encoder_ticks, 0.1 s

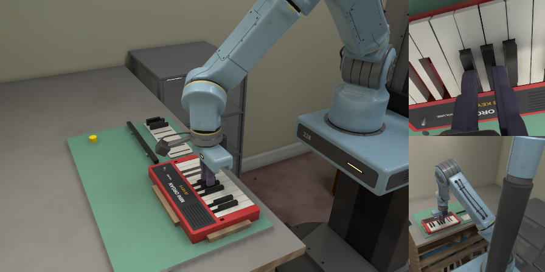R joints -26 45 -29 104 23 46 143, 569 60 54, 0 3 -100, -1 100 3, 14. Torso joints 524. Base. Camera 855 626 514, -39 -78 -49, -90 44 0
1755,2564,1723,3232,2314,2575,3678,14,524,0,0,2048

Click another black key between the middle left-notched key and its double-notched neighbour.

1758,2571,1727,3233,2322,2567,3675,14,524,0,0,2048
